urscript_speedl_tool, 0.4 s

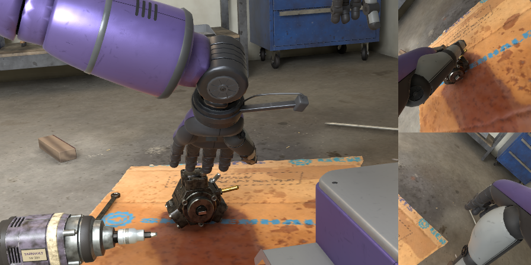R 395 140 1377, 0 100 0, -16 0 99, 168, tips 26 -19 216, 37 183 218, 7 183 219, -22 184 213, -49 181 180. L 20 464 967, -7 99 -8, 8 -7 -99, 52, tips 97 -182 130, 47 -251 169, 9 -268 179, -31 -253 170, -70 -215 149. Camera 598, -2 30 96, 100 6 0

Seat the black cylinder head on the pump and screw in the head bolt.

speedl(in_tool([0.000, 0.000, 0.000, 0.00, 0.00, 0.00]), a=5) # right
rq_move(0) # right
set_thumb([0.000, 0.000, 0.000]) # right
set_index([0.000, 0.000, 0.000]) # right
set_middle([0.000, 0.000, 0.000]) # right
set_ring([0.000, 0.000, 0.000]) # right
set_little([0.000, 0.000, 0.000]) # right
speedl(in_tool([-0.030, -0.018, 0.002, 0.00, 0.00, 0.00]), a=5) # left
rq_move(178) # left
set_thumb([0.000, 0.000, 0.000]) # left
set_index([0.000, 0.000, 0.000]) # left
set_middle([0.000, 0.000, 0.000]) # left
set_ring([0.000, 0.000, 0.000]) # left
set_little([0.000, 0.000, 0.000]) # left
